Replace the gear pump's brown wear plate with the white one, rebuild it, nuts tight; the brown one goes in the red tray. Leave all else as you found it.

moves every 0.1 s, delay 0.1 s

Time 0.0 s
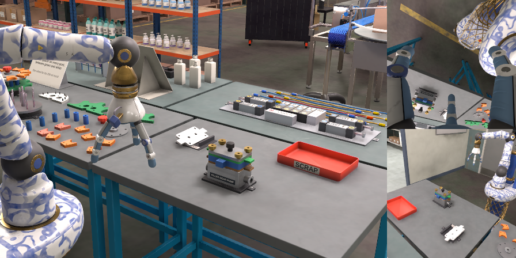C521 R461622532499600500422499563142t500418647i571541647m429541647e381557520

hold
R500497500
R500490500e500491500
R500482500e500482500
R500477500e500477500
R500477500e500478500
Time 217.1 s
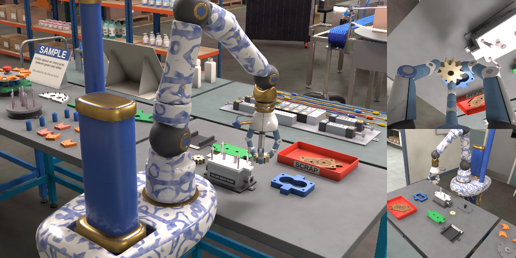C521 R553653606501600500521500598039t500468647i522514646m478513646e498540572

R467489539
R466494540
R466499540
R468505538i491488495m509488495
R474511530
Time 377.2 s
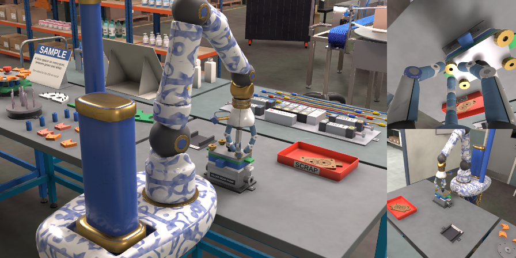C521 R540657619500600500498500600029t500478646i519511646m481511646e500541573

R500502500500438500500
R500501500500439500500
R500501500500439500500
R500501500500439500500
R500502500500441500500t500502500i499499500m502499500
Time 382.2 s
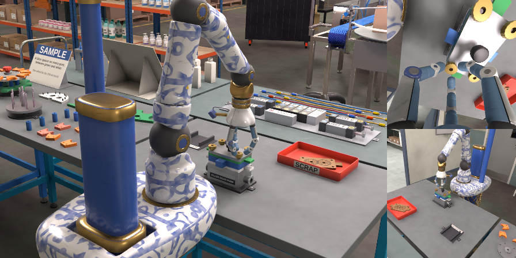C521 R539657618500600500551500586029t500478646i520511646m480511647e499541573

R500500500500438500500
R500501500500438500500
R500502500500438500500
R500502500500439500500
R500502500500439500500
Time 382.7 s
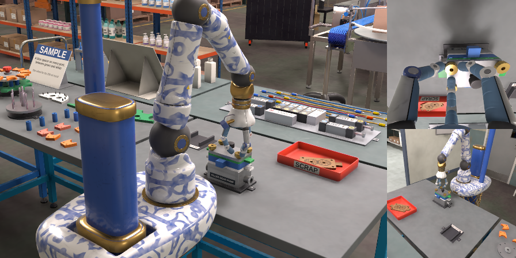C521 R539657618500600500445500583030t500477646i520511646m480511647e500541573

R500502500500438499500
R500502500500438499500
R500502500500441500500t500502500i499499500m503499500
R500502500500456500500t500504500i497498500m504498500
R500502500500473500500m504498500
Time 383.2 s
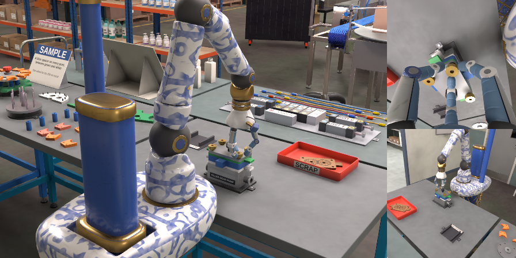C521 R539659619500600500400500496027t500479646i519511646m482510647e501541573

R500501500500488500500t500504500i496498500m504497500
R500500500500496500500t500504500i496498500m501500500
Rt500504500i501500500
Rt500502499i496497498m506497497
R500500500500504500500t500506497i490494495m513493494
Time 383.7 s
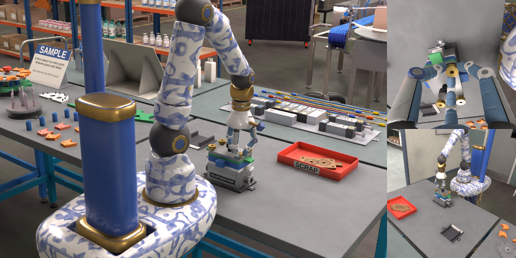C521 R539659619500600500401500485022t500482647i517510647m483509647e502541573

R500500500500524500500t500511494i483490491m518490490
R500500499500546500500t500512494
R500500499500558500500i483492491
R499500499500560500500
R499500499500560500500m516492491
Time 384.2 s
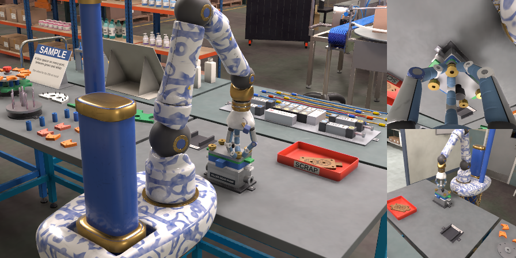C521 R539659618500600500419500558019t500483646i516509646m485508646e501541574

R499500500500560500500
R499499500500560500500
R499499500500560501500
R499500500500560501500
R499500500500560500500
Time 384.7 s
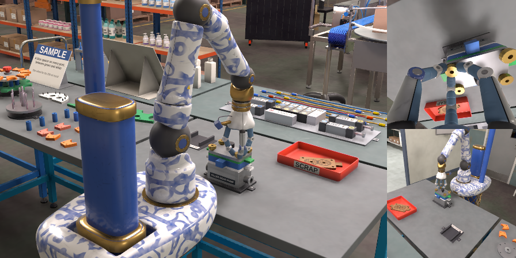C521 R539659618500600500514500599019t500483646i516509646m485508646e500541574

R499500500500560500500
R500500501500560500500
R500500501500560500500
R500500501500560500500
R500500501500560500500e502500499
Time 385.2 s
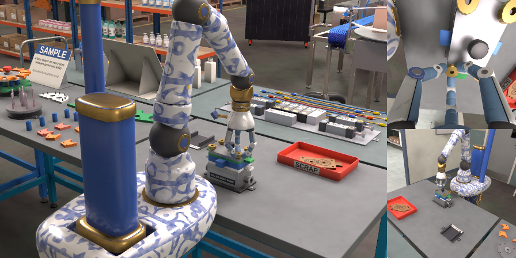C521 R539659618500600500594500534019t500483646i516509646m485508646e500541575

R500499501500560500500
R500499501500559500500
R500500501500560500500
R501500501500560500500
R501500501500560499500
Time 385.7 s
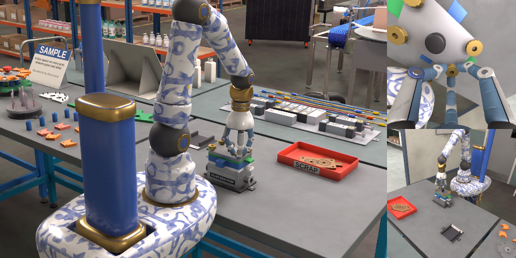C521 R539659618500600500574500433019t500483646i516509646m485508646e500541575

R501500501500560499500
R501500500500557500500t500509496i488494494m512494494
R501500500500543500500t500503499i496498498m504498498
R501499500500524500500t500499500i501500500m499500500
R501499500500495500500t500499500i501501500m499501500
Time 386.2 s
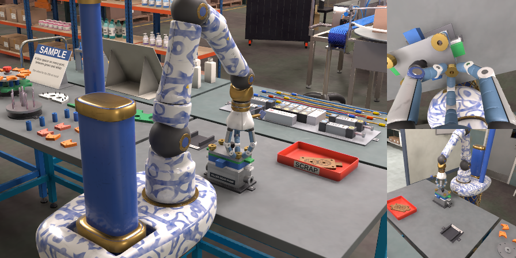C521 R539659618500600500500500400021t500482646i517509646m484508647e499541576

R501498500500470500500t500498500i501501500m499501500
R501498500500452500500t500498500i502501500m499501500
R500497499500442500500t500498500
R500498500500439500500m500501499
R500498500500438500500
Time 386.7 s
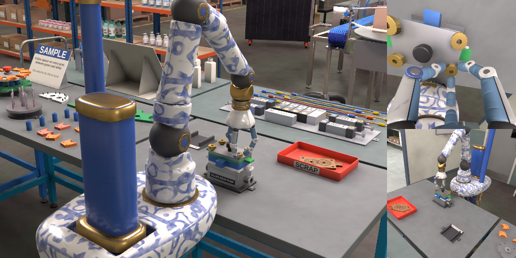C521 R539658618500600499573500432027t500479646i519511646m482509647e499541575

R500498500500438500500
R500498500500439500500m499501500
R500498500500439501500t500499500
R500498500500438501500
R500498500500438500500t500498500i501501500m499501500
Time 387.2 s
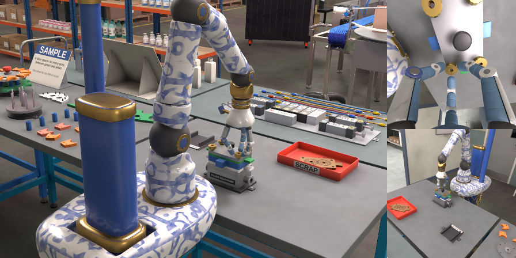C521 R539657618500600500593500536028t500478646i519511646m481510646e499541574

R500499500500439500500
R500500500500439500500
R500500500500439500500
R500501500500438500500
R500501500500438500500
